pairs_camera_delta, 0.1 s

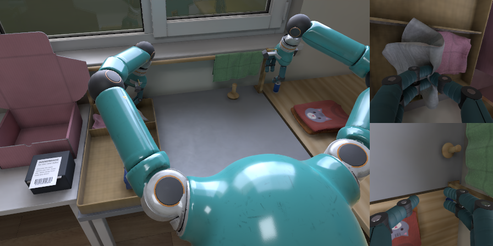R 351 -196 1019, -5 49 87, -17 -86 48, 39, tips 0 -29 146, 12 28 147, -12 27 147. L -235 -84 1050, -38 75 54, -90 -17 -40, 0, tips 0 6 143, 12 -7 145, -12 -7 146. Base. Camera 721, 0 -76 -65

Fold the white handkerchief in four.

R: position x=+0 y=+0 z=+0 grip=+1 thumb thumb_x=+0 thumb_y=+0 thumb_z=+0 index index_x=+0 index_y=+0 index_z=+0 middle middle_x=+0 middle_y=+0 middle_z=+0 | L: position x=-17 y=+10 z=+5 rotation rx=-1.0 ry=-1.9 rz=+2.1 thumb thumb_x=+0 thumb_y=-8 thumb_z=-3 index index_x=+0 index_y=+7 index_z=-3 middle middle_x=+0 middle_y=+8 middle_z=-3 | base forward=+0 left=+0 turn_left=+0.0
